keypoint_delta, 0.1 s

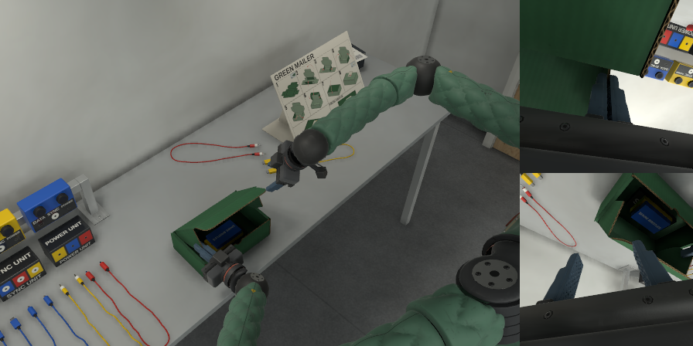R 30 1038 1022, -44 83 34, -7 35 -94, 65. L -173 1184 887, -72 5 70, -70 5 -72, 2. Base. Camera 1296, 0 71 71, 100 0 0

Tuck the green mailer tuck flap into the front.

R476475506509515488532513487 L500500500503499503497499497 B500500500
